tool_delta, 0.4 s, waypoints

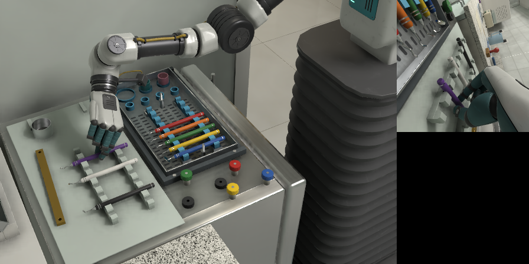R -241 871 910, -37 85 -37, 47 -17 -87, 0, tips 15 35 125, 17 57 126, 6 44 72, -9 40 64, -21 39 58. Base. Camera 901, -1 67 75, 100 1 0

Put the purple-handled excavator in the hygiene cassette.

R497500495500500500499t501507498i500493498m500500496r499500496l500501497 B500500500
